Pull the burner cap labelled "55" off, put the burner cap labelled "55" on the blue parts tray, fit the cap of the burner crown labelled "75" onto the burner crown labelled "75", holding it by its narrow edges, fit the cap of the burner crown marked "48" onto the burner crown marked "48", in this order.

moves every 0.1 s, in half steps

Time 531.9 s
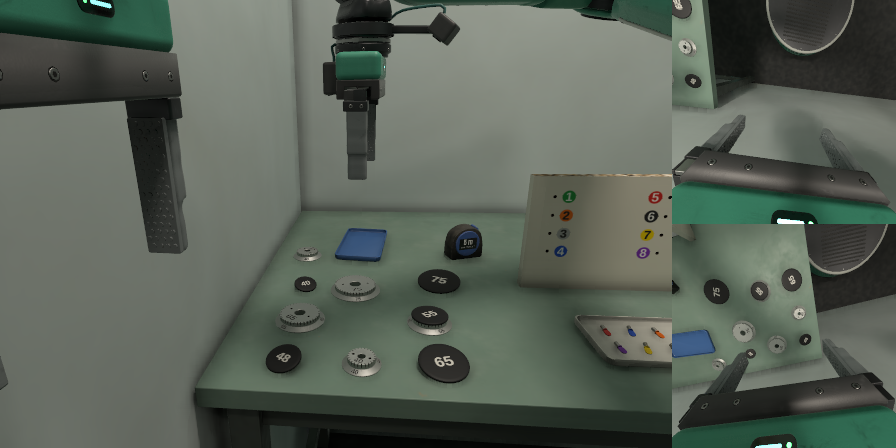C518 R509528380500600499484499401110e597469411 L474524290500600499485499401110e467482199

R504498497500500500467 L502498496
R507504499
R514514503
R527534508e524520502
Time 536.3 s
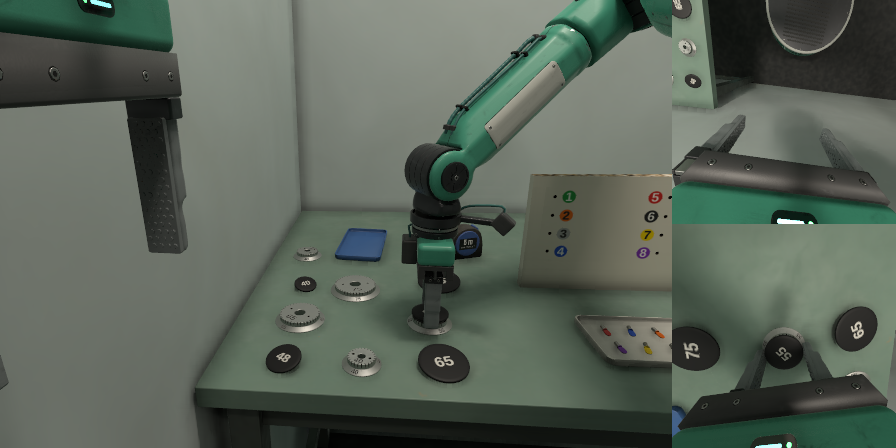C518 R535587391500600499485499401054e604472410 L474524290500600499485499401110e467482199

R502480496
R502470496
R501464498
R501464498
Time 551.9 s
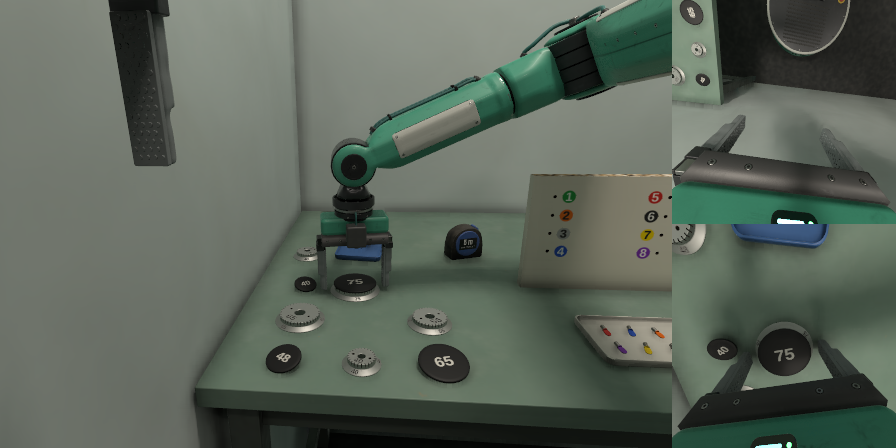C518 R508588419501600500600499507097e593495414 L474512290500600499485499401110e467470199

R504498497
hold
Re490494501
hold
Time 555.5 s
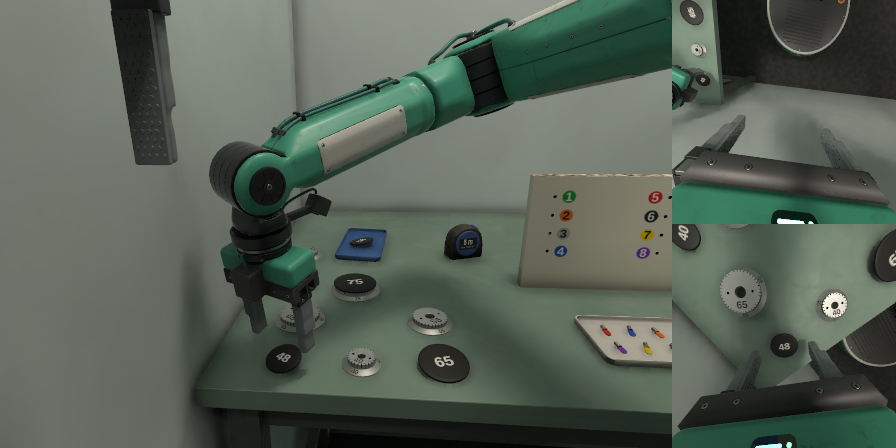C518 R483581368509599512583499444070e554500408 L474512290500600499485499401110e467469199

R501506498502500501500
R501516498
R501528498
R501534498
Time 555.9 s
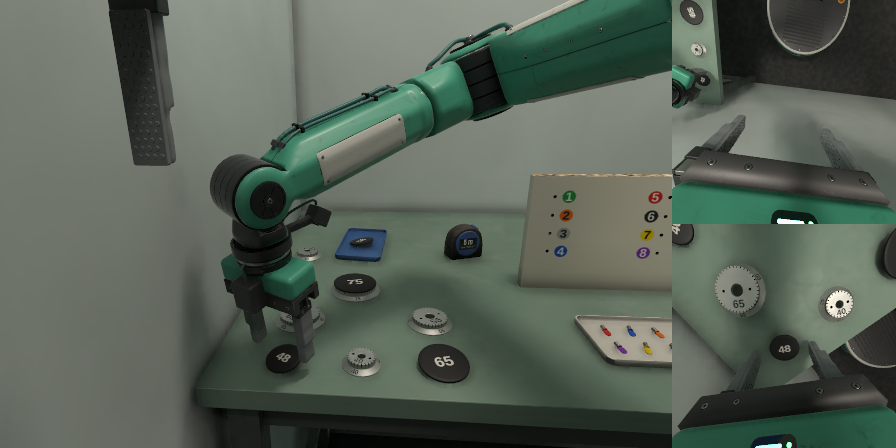C518 R483584368509599513583500444070e553501408 L474512290500600499485499401110e467469199

R502530496
R502520496e493506496
R503510499e490498497
Re494496499
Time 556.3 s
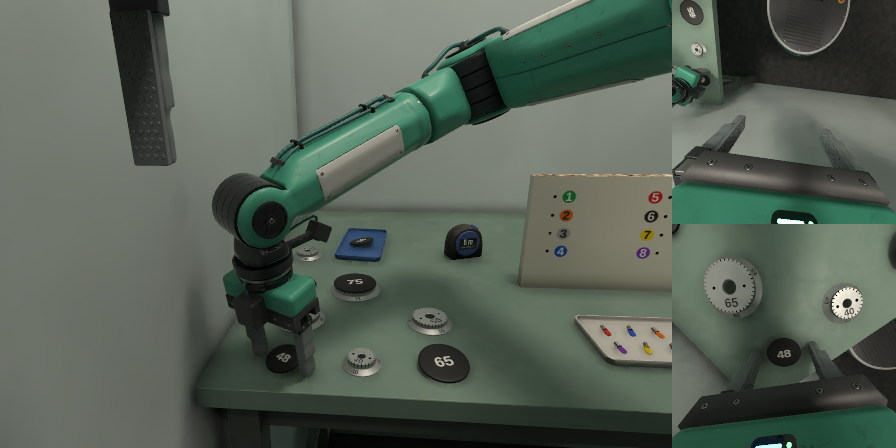C518 R483590368509599513583500444070e552502407 L474512290500600499485499401110e467469199

hold
hold
R501498498500500500472
hold
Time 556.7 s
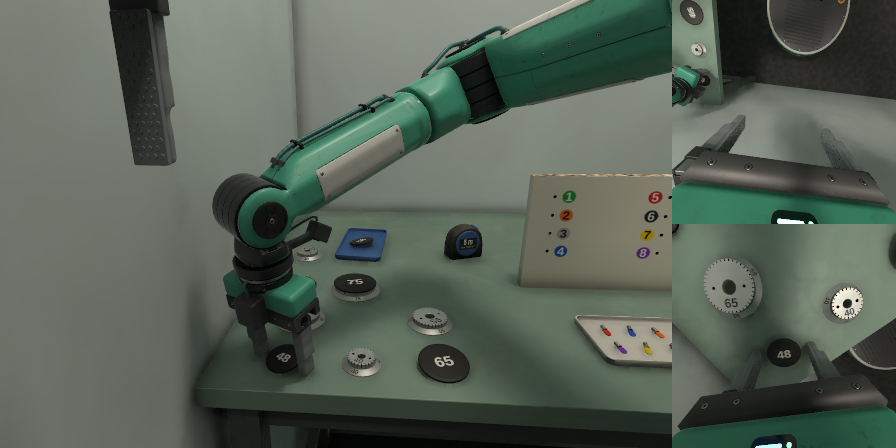C518 R483590368509599512583499444056e552502407 L474512290500600499485499401110e467469199

hold
hold
R501496498
R501488498502500501493
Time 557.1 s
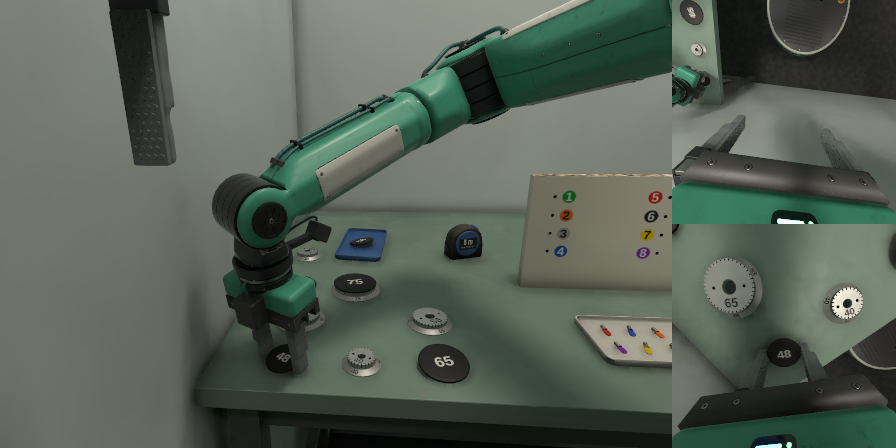C518 R483590368509599512583499444047e552502407 L474512290500600499485499401110e467469199

R501480498502500501504
R502468496
R502460496
R503462499
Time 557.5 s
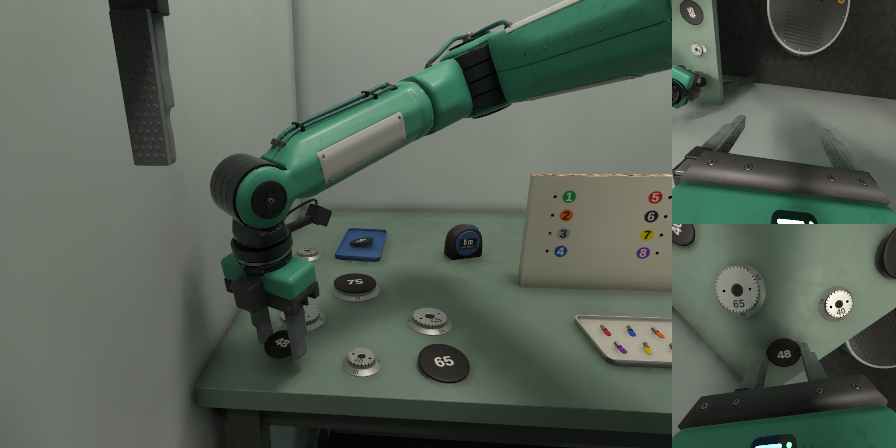C518 R483583368509599513583500444046e553500408 L474512290500600499485499401110e467469199

R503472499
R501484498
hold
hold
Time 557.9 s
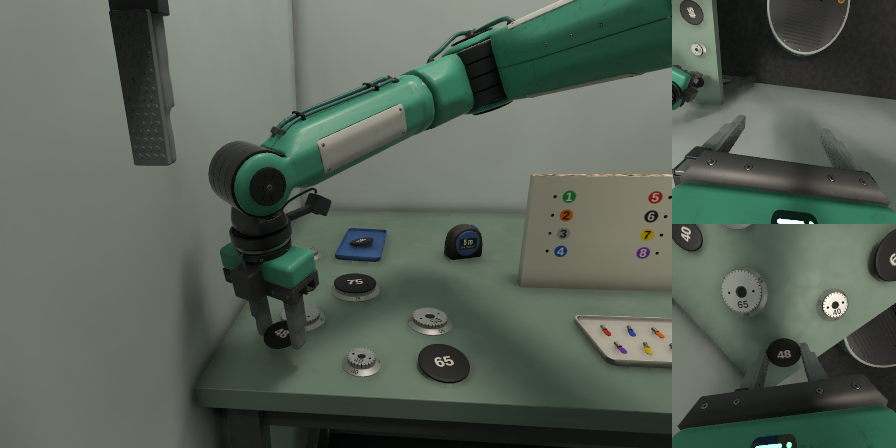C518 R483580368509599513583500444046e553499408 L474512290500600499485499401110e467469199

hold
R503496511499502502500
R503496529497504501500
R504496556496508503500
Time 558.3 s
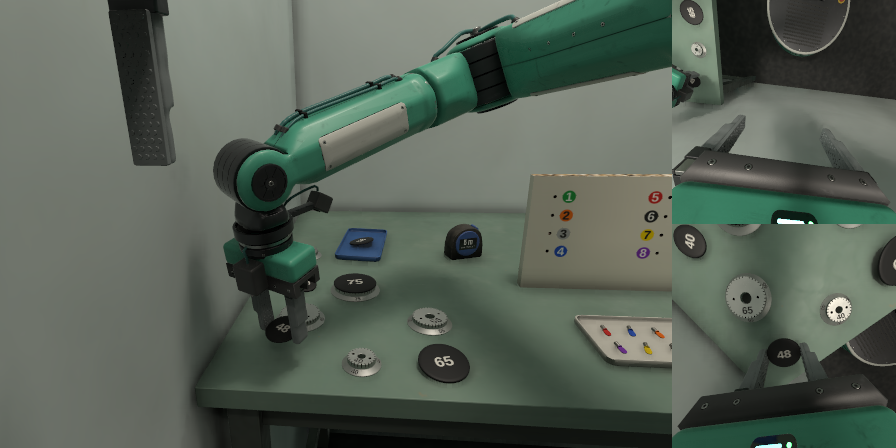C518 R483580371509599512582500443046e555498409 L474512290500600499485499401110e467469199

R505498580495512504500
R505496596496514507500
R505496600496516507500
R506496603496516507500
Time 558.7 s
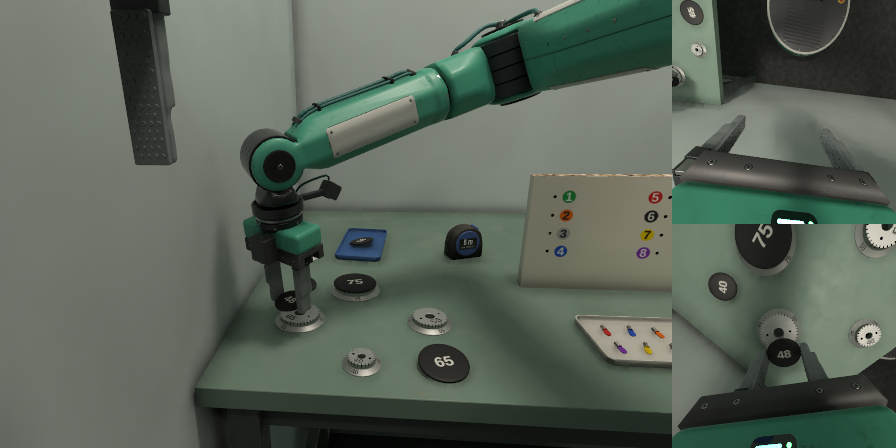C518 R483580392505600507575501434046e565496412 L474512290500600499485499401110e467469199

R506496603494516506500
R504494602494514506500
R503494604496514507500e514492503
R504496602496516507500e508492502
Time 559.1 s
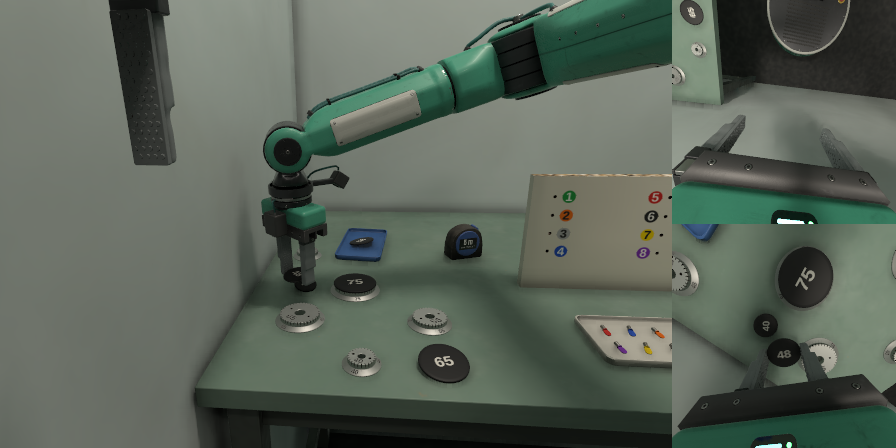C518 R483580415501600503568501426046e571494413 L474512290500600499485499401110e467469199

R506496603496516507500e502496501
R506496603494516506500
R504494602494514506500
R504496602496514507500
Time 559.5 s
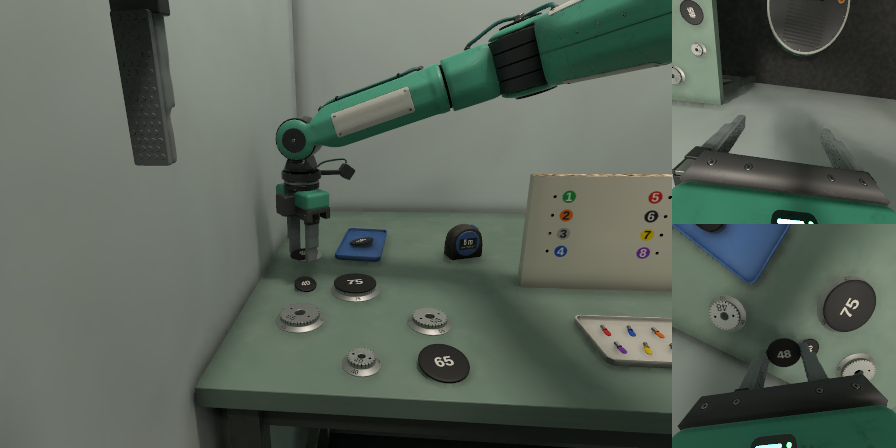C518 R484580437497600498559500419046e571494413 L474512290500600499485499401110e467469199

R505496600496516507500
R505500596497516505500
R503504586497514505500
R503512558498510504500
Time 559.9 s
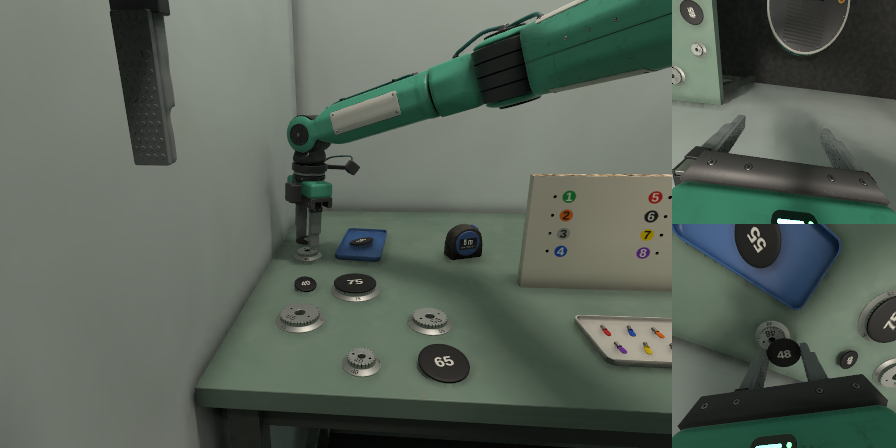C518 R484581457493600495550499413046e565497412 L474512290500600499485499401110e467469198

R502514530499506502500
R501510510
hold
hold
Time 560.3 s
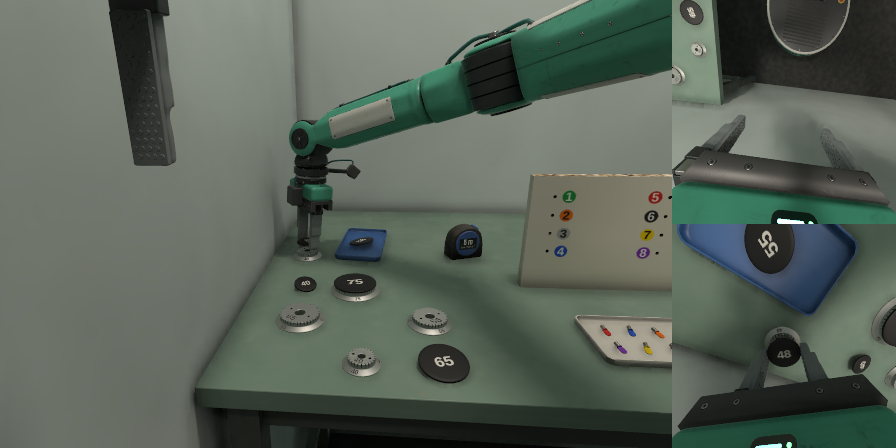C518 R484583460492600495549499413046e562500411 L474512290500600499485499401110e467469198

hold
hold
hold
hold
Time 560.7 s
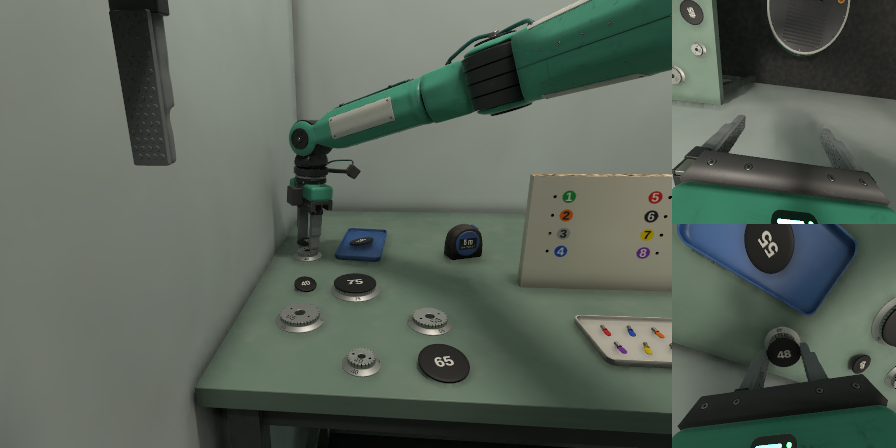C518 R484583460493600495549499413046e562499411 L474512290500600499485499401110e467469198

R502494496
hold
R502496496
hold
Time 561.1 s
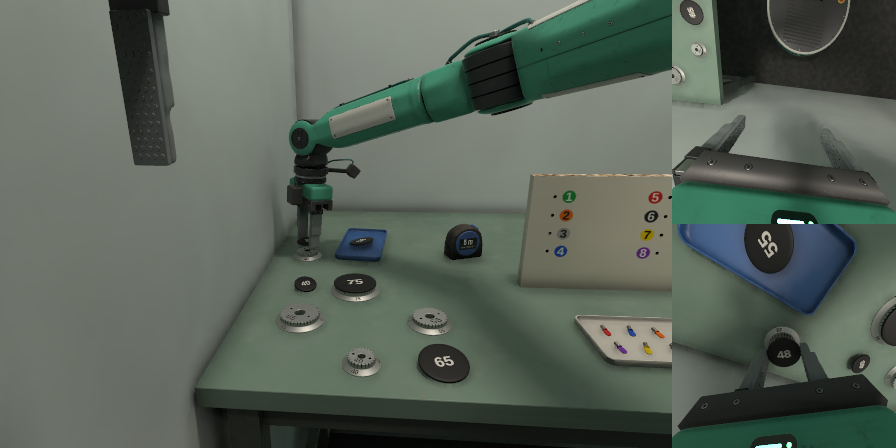C518 R484583459493600495549499413046e562499411 L474512290500600499485499401110e467469198

hold
R501498498
R499502497
R499504497501500503500
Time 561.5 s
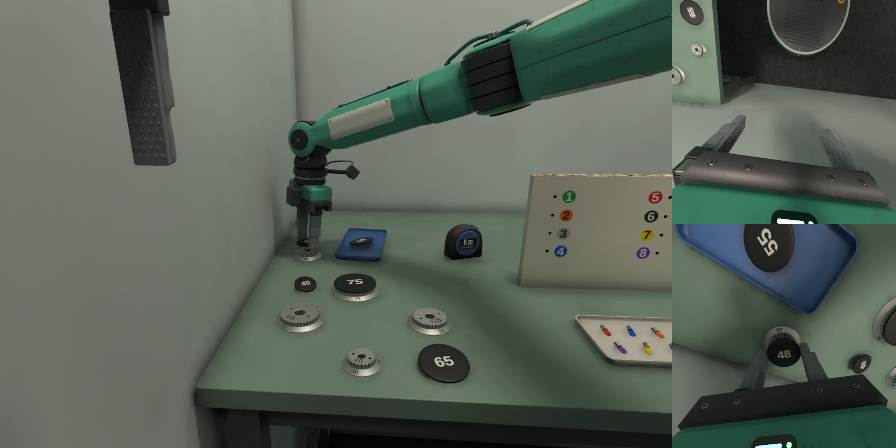C518 R484584459492600495549499413046e561500411 L474512290500600499485499401110e467469198

R498504499
R500504500502500501500
R501506498
R502508496
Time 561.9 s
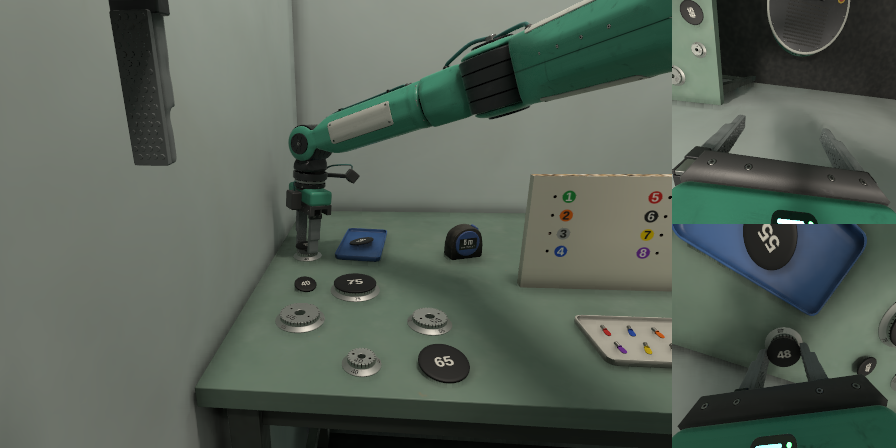C518 R483586460492600496549500413046e561501410 L474512290500600499485499401110e467469198

R502508496
R502508496
R501508498e485502494
R501506498
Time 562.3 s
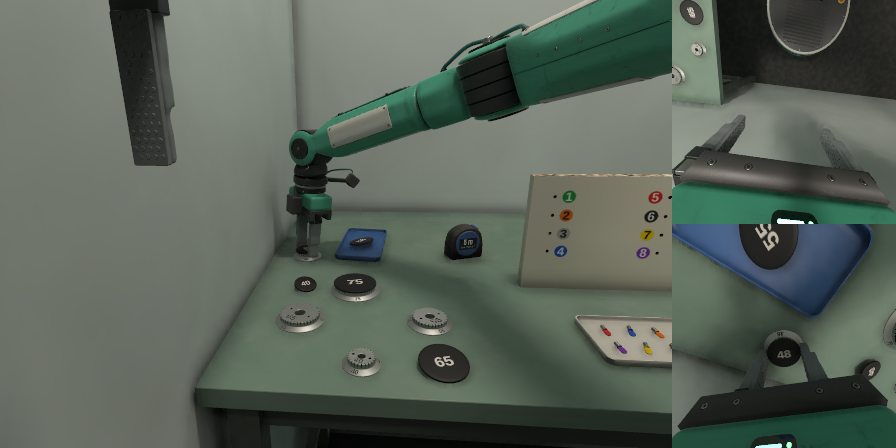C518 R483588460491600496549501413046e560501410 L474512290500600499485499401110e467469198

hold
R502500496
hold
hold
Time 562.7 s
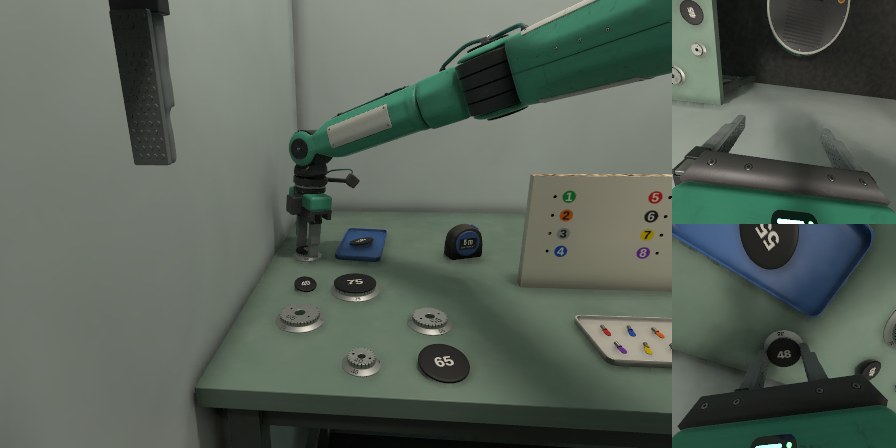C518 R483588460491600496549500413046e560501410 L474512290500600499485499401110e467469199

R501496498
hold
hold
hold
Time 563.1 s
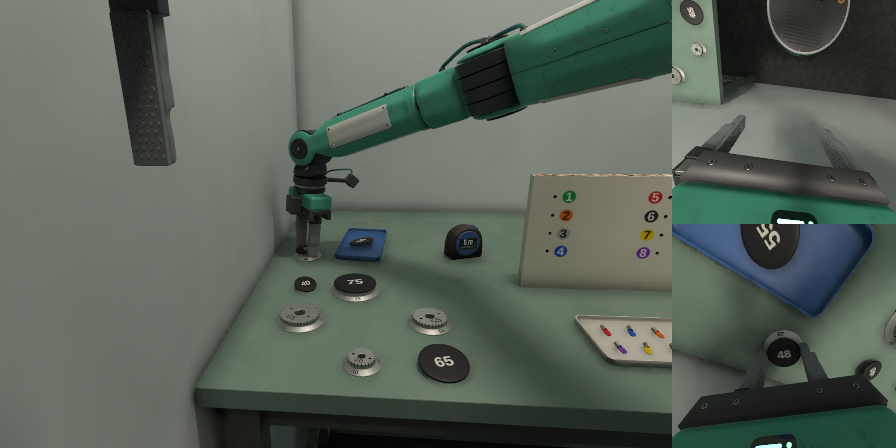C518 R483588460492600496549500413046e559501410 L474512290500600499485499401110e467469199

R502498496500500500524
hold
R503500495
hold
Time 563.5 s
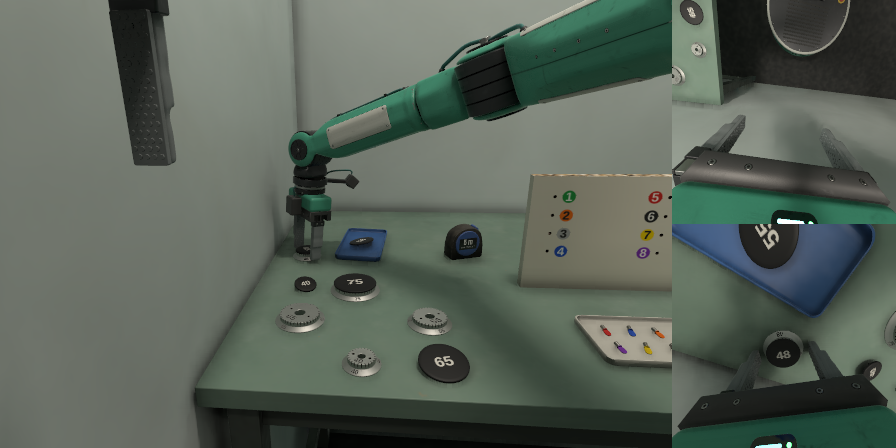C518 R483588459492600496549500413070e559501410 L474512290500600499485499401110e467469198

hold
hold
R501482498
R501464498
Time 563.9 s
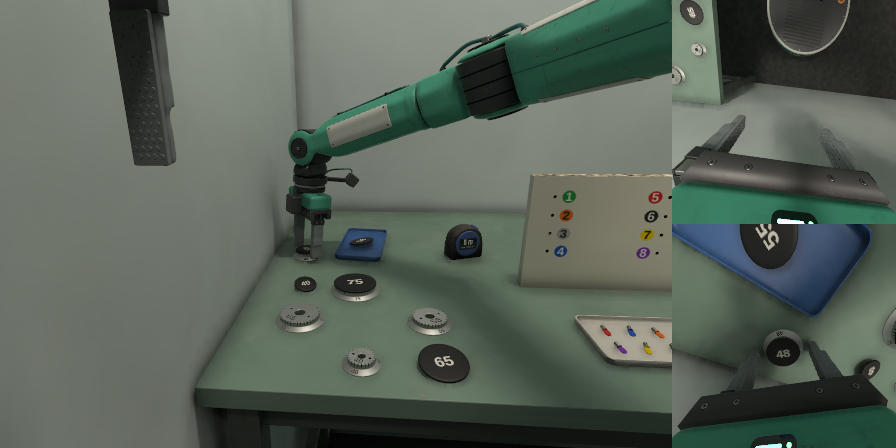C518 R483586460492600496549500413070e560501410 L474512290500600499485499401110e467469198

R504436497
R504414497502500501500
R504400497
R502404496
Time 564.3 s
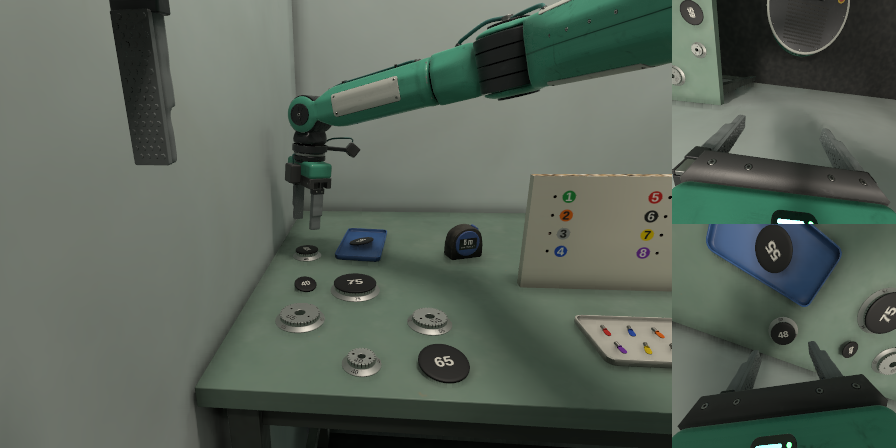C518 R483572460491600497549501413070e565494412 L474512290500600499485499401110e467469198

R501426498
R501452498
R504478497
hold
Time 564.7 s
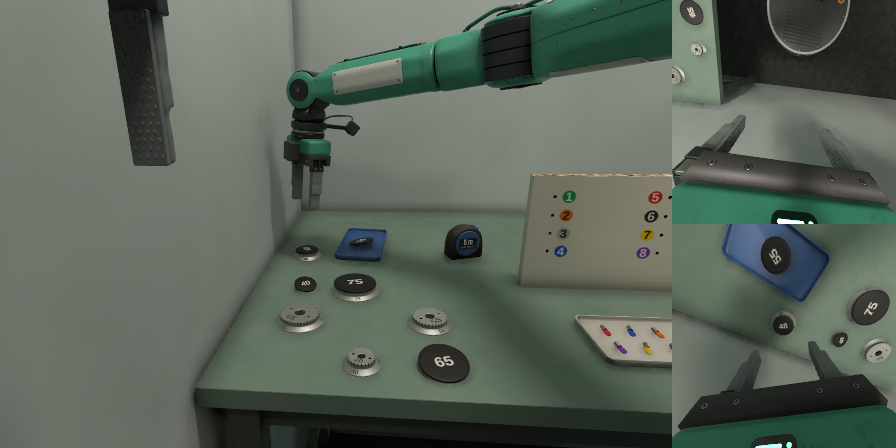C518 R483561460491600496549501413070e568491413 L474512290500600499485499401110e467469198

R502496496
hold
hold
hold
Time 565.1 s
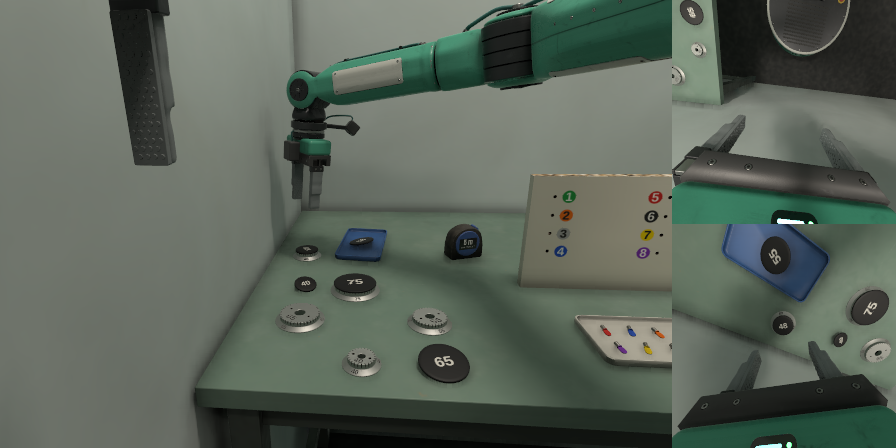C518 R483561460491600496549501413070e568491413 L474512290500600499485499401110e467469198

hold
hold
hold
hold
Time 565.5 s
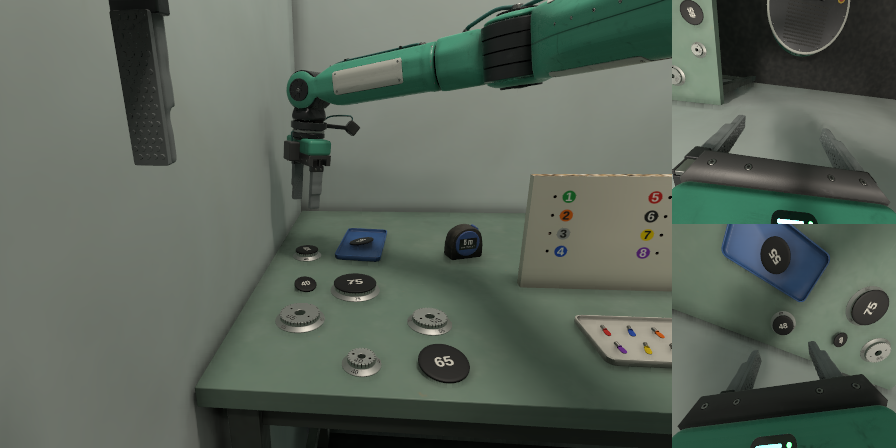C518 R483561460491600496549501413070e568491413 L474512290500600499485499401110e467469198

hold
hold
hold
hold
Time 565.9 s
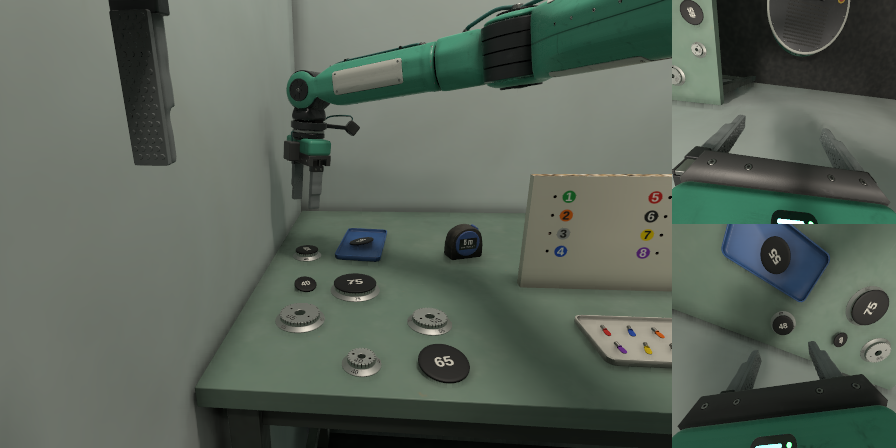C518 R483561460491600496549501413070e568491413 L474512290500600499485499401110e467469198

hold
hold
hold
hold
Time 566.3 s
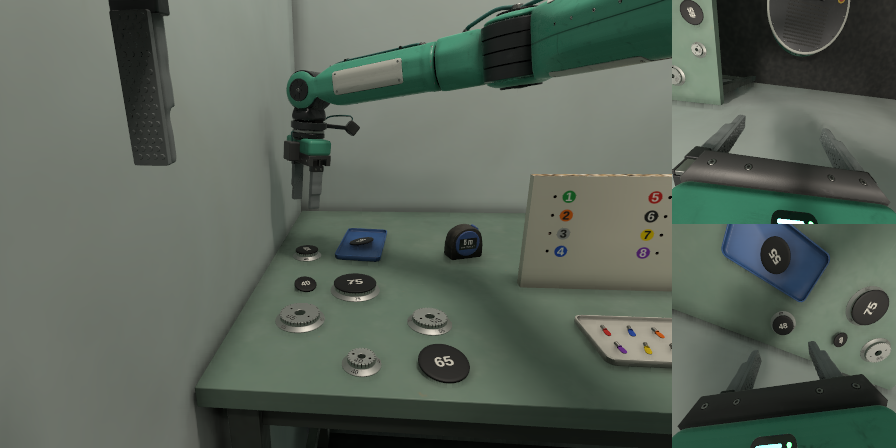C518 R483561460491600496549501413070e568491413 L474512290500600499485499401110e467469198

done
